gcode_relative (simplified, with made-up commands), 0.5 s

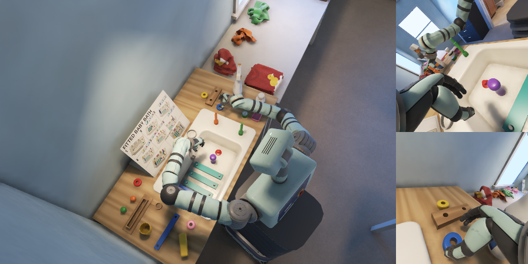R 630 -269 136, 33 33 -88, 71 -70 0, 60, tips 12 3 105, 18 76 106, 3 76 105. L 500 60 173, 0 0 -100, 0 100 0, 30, tips 12 -18 104, 18 -60 105, 3 -60 105. Base. Camera -29 454 1597, 37 -29 -88, -71 -70 -8

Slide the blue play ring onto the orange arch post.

T1 G91 G1 X-1.0 Y1.5 Z-15.9 A0.2 B0.2 C-0.4 S59.5
T1 M100 (thumb) 0.0 1.5 0.0
T1 M100 (middle) 0.0 -1.6 0.0
